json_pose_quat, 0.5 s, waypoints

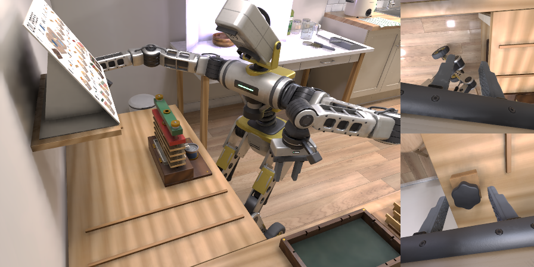R 503 -554 868, 0 0 -100, 39 92 0, 66. L 360 350 974, 0 0 -100, 77 -64 0, 41. Base. Camera 980 615 1539, -59 -58 -56, -71 70 2
{"right": {"position": [0.503, -0.554, 0.868], "rotation": [0.001, -0.197, -0.980, 0.000], "gripper": 0.066}, "left": {"position": [0.360, 0.350, 0.974], "rotation": [0.000, -0.905, -0.425, 0.001], "gripper": 0.041}, "base": [0.000, 0.000, 0.000]}

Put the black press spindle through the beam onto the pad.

{"right": {"position": [0.503, -0.554, 0.864], "rotation": [0.000, -0.197, -0.980, 0.000], "gripper": 0.037}, "left": {"position": [0.359, 0.351, 0.974]}}
